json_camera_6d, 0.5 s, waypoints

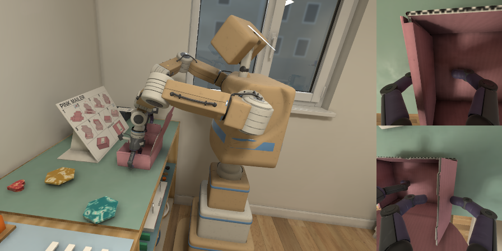R -216 29 1009, -19 96 22, 10 -20 97, 42, tips 0 -31 130, 0 28 130. L -246 182 878, -18 93 33, 10 -31 94, 44, tips 0 31 130, 0 -30 131. Base. Camera 530, 8 -92 -37
{"right": {"position": [-0.216, 0.029, 1.009], "rotation": [-0.977, -0.206, 0.061, 0.104, -0.203, 0.974], "gripper": 0.042, "thumb": [0.000, -0.031, 0.130], "index": [0.000, 0.028, 0.130]}, "left": {"position": [-0.246, 0.182, 0.878], "rotation": [-0.978, -0.205, 0.040, 0.104, -0.312, 0.944], "gripper": 0.044, "thumb": [0.000, 0.031, 0.130], "index": [0.000, -0.030, 0.131]}, "base": [0.000, 0.000, 0.000]}

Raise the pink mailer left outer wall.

{"right": {"position": [-0.202, -0.043, 1.059], "rotation": [-0.977, -0.206, 0.062, 0.104, -0.201, 0.974], "gripper": 0.042, "thumb": [0.000, -0.030, 0.130], "index": [0.000, 0.029, 0.131]}, "left": {"position": [-0.245, 0.193, 0.879], "rotation": [-0.978, -0.204, 0.044, 0.102, -0.284, 0.953], "gripper": 0.049, "thumb": [0.000, 0.037, 0.136], "index": [0.000, -0.030, 0.131]}, "base": [0.000, 0.000, 0.000]}
